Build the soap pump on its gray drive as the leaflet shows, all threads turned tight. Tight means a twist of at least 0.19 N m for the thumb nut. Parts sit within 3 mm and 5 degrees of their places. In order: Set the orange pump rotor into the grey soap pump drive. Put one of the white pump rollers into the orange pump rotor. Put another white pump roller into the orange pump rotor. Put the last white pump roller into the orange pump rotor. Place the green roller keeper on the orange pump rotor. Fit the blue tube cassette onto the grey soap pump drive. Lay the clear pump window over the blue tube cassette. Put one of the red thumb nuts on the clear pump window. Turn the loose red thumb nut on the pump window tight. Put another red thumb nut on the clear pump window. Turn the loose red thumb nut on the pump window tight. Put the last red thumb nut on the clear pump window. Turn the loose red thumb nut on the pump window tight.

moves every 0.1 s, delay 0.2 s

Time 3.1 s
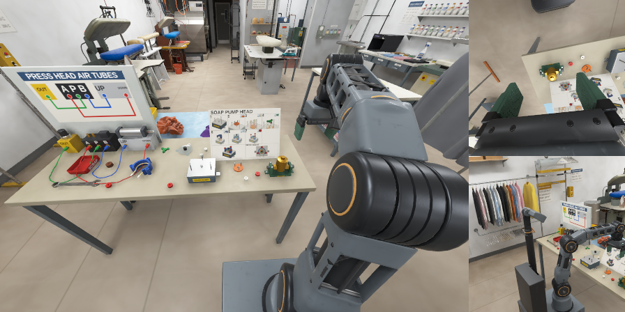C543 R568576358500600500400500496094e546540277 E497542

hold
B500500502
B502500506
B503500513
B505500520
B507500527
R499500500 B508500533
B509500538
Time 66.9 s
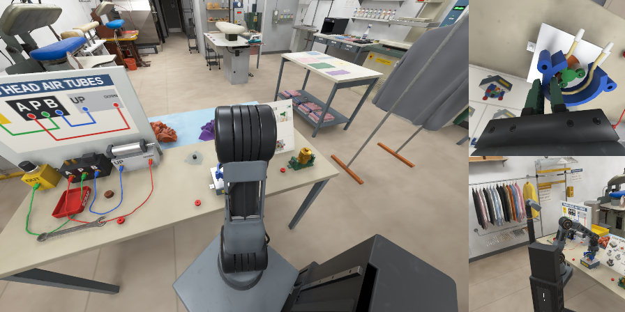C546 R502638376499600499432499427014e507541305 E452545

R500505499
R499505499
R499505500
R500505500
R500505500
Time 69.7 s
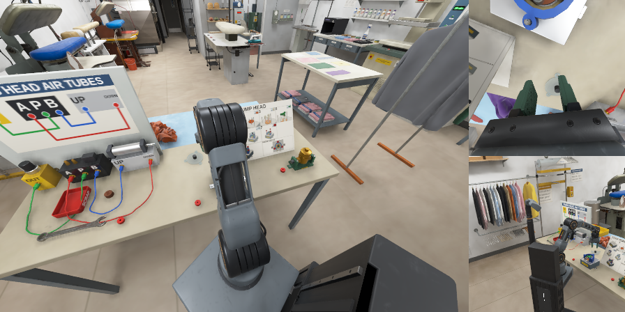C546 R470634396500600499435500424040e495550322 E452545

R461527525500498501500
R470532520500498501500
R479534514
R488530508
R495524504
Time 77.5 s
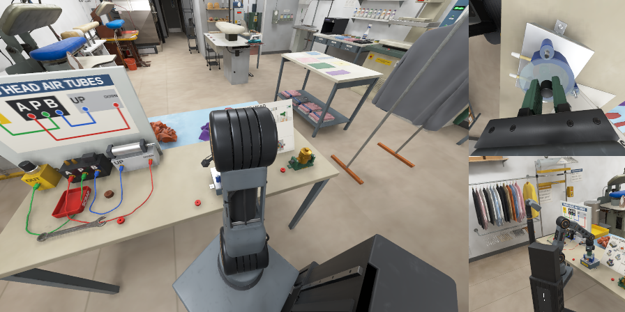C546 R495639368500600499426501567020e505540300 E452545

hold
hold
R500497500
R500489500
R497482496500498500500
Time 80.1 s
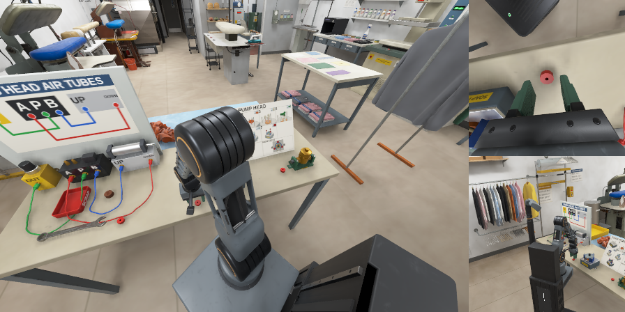C546 R462657339500600500404500471045e495541298 E452545

R500516500
R500513500
R500510500
hold
R500502500
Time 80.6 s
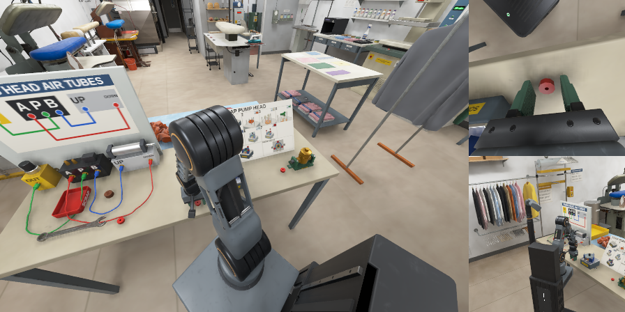C546 R462664339500600500404500471045e491543303 E452545

R500500500
R500500500500500500470
hold
hold
hold
hold
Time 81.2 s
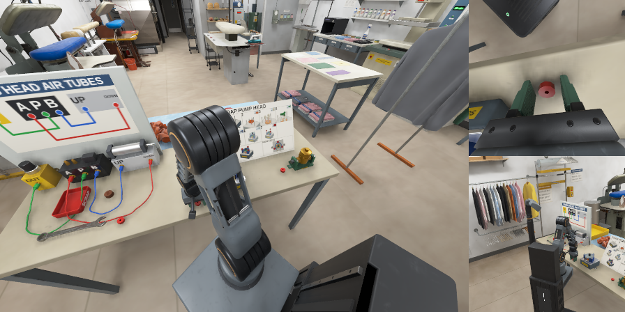C546 R462666339500600500404500471044e490543304 E452545

hold
hold
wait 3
R500490500
R501479500500499500500
R503466502500495500500
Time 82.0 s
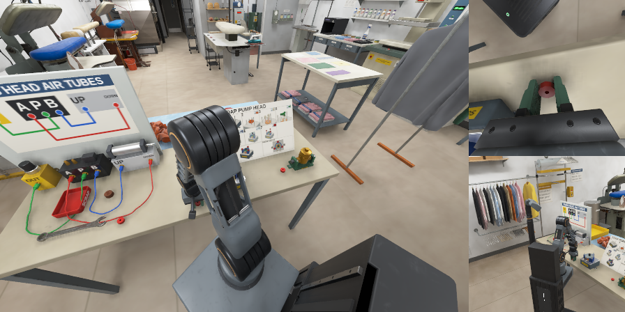C546 R462666339500600500404500471026e490543304 E452545

R507459505499490500500
R514455509499484499500
R521455513500479499500
R528460518500478500500
R533465522500478500500
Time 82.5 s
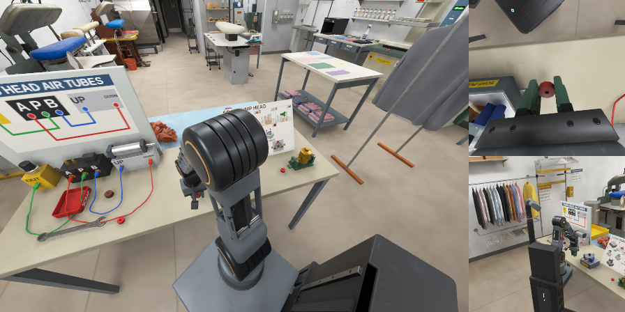C546 R465648341500600499409499459026e501539292 E452545

R538471525500477499500
R541476526500477499500
R544482527500477499500
R545487528500477499500
R545495528500478499500
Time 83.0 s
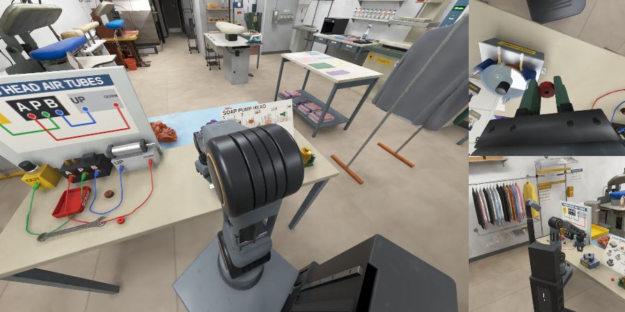C546 R482631351499600499433499426026e508538283 E452545

R543501527500479500500
R537509523500484500500
R528514518500489499500
R517517511
R509517506
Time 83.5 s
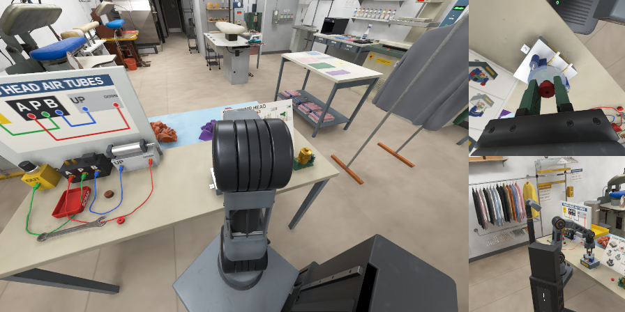C546 R504629365498600498464498407026e508538291 E452545

R503511502
R501504500501500500500
hold
hold
hold
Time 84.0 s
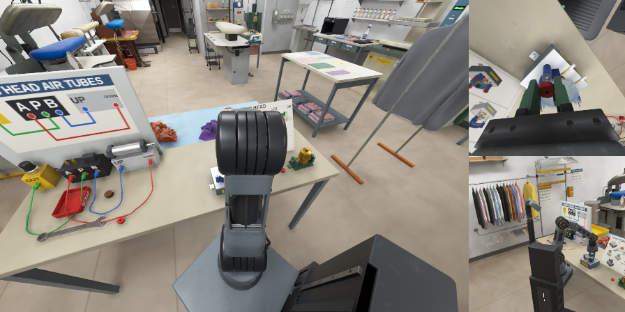C546 R509635368499600499468499405026e508539297 E452545

hold
R500501499501500500500
R500502499
R500504499
R500505500
R500505500
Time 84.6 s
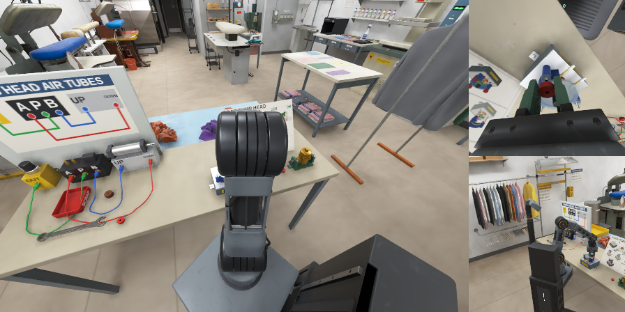C546 R509635367499600500468500405026e508539296 E452545

R499504500
R499505500
R500505500
R500504499
R500502499
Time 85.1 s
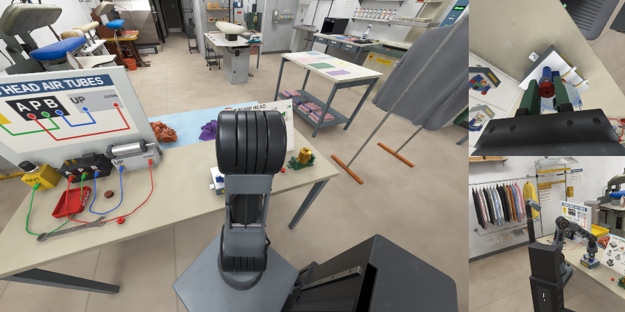C546 R509638367499600500468500405026e508539297 E452545

hold
hold
R499501499500521500500
R499501499500542500500
R500501499500553500500
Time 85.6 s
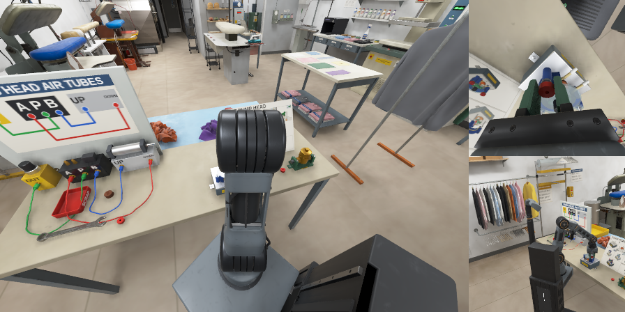C546 R509639367499600500466500406026e508539298 E452545

R500501499500553500500
R500501499500554500500
R500501499500554501500
R500501499500554501500
R500501499500554501500
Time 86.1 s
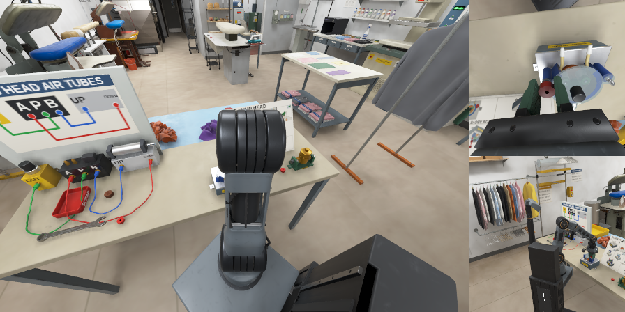C546 R509639367500600500404500471026e508539298 E452545

R500501499499553501500
R500501499500553501500
R500501499500554501500
R500501499500554501500
R500501499500554501500
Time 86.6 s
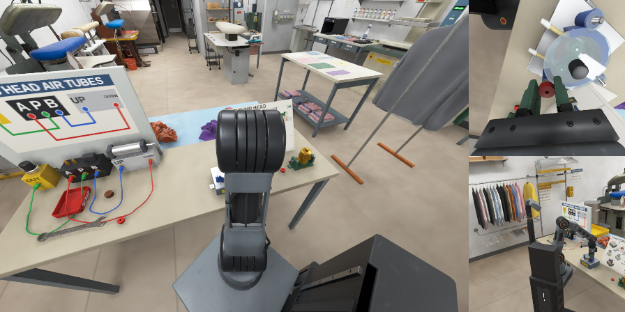C546 R509639367500600500421500562026e508539298 E452545

R500501499500554501500
R500501499500553501500
R500501499500553501500
R500501499500554501500
R500501499500554501500
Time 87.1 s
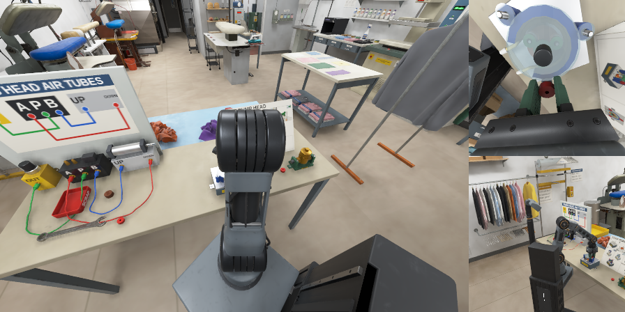C546 R509639367500600500505500600026e508540298 E452545

R500501499500554500500
R500501499500553500500
R500501498500553500500
R500501498500551500510
R500501498500533500509
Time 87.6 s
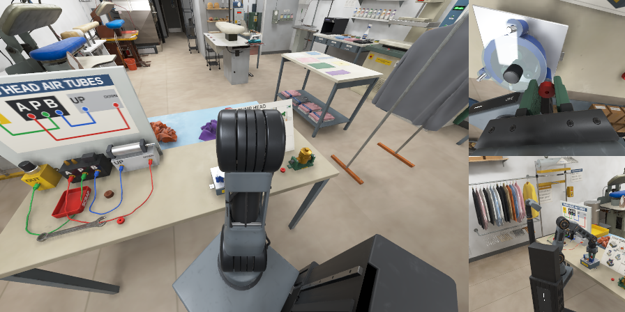C546 R509639368500600500585500553026e508540298 E452545

hold
hold
R500499500500497500500
R500499501500478500500
R500499501500458500500
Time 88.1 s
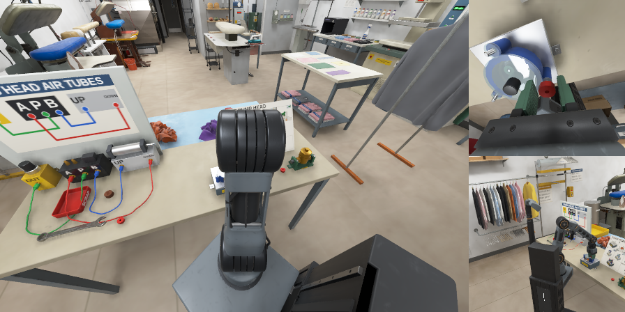C546 R509639367500600500598500518035e508539298 E452545

R500500500500448500500
R500500500500446500500
R500500500500446500500
R500500500500446500500
R500500500500446500500
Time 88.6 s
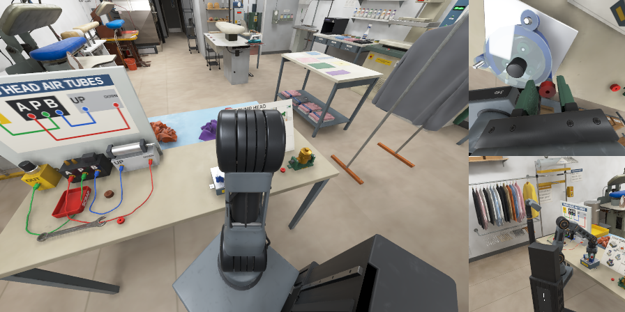C546 R509639367500600500557500582035e508540298 E452545

R500500500500445500500
R500500500500445500500
R500500500500446500500
R500500500500446500500
R500500500500445500500
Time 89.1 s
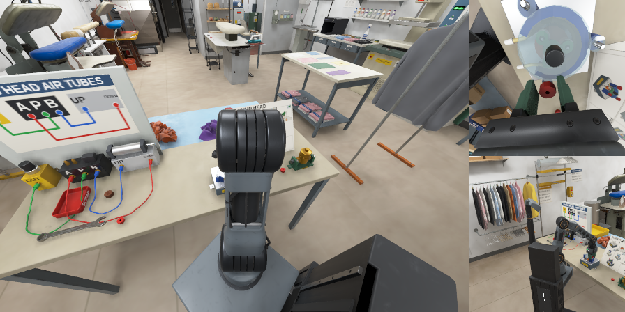C546 R509639367500600500464500593035e508539298 E452545

R500500500500445500500
R500500500500446500500
R500500500500446500500
R500500500500446500500
R500500500500446500500
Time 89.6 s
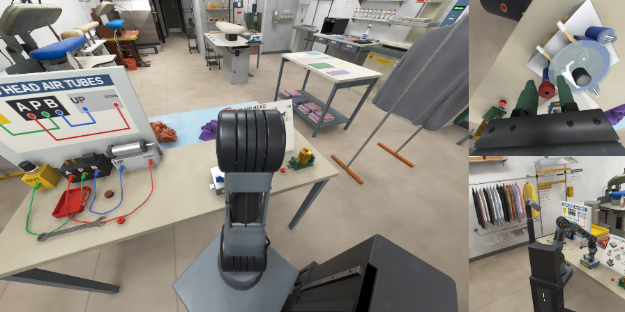C546 R509639367499600500402499521035e508539298 E452545

R500500500500446500500
R500500500501445500500
R500500500501446499500
R500500500500445499500
R500500500500445500500
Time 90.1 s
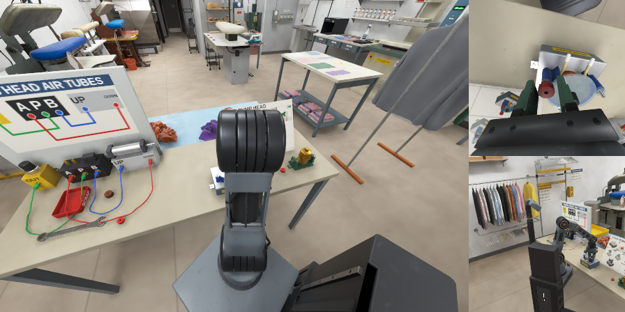C546 R509639367499600500428499431035e508539298 E452545

R500500500500446500500
R501500500500446500500
R500500500500445499500
R500500500500446500500
R500500500500446500500
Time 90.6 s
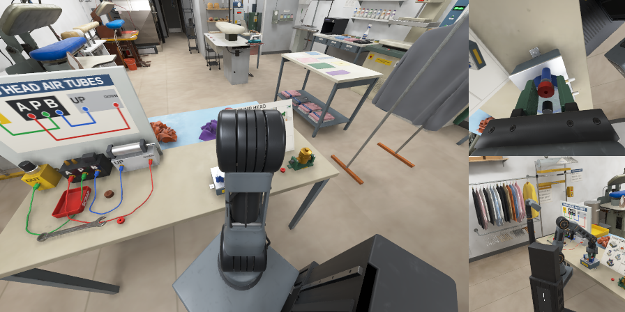C546 R509639367499600500517500402035e508539298 E452545

R500500500500449500500
R500500500500467500500
hold
hold
R500500500501500500480
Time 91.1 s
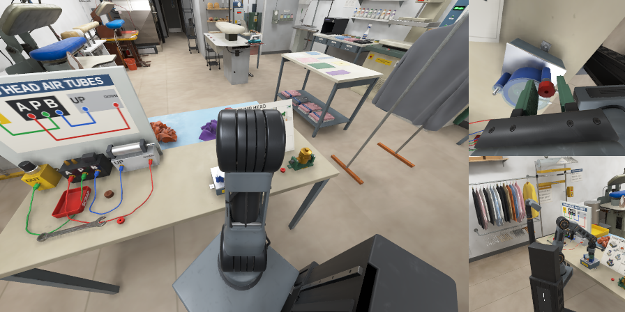C546 R509639367500600499582500443035e508540298 E452545

hold
hold
hold
hold
hold
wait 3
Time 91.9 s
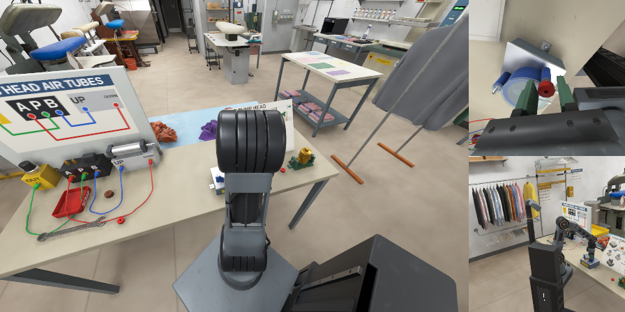C546 R509639367499600500582501443035e508539298 E452545

hold
hold
hold
R501500500499522500500
R501500500499544500500
R501500500500555500500
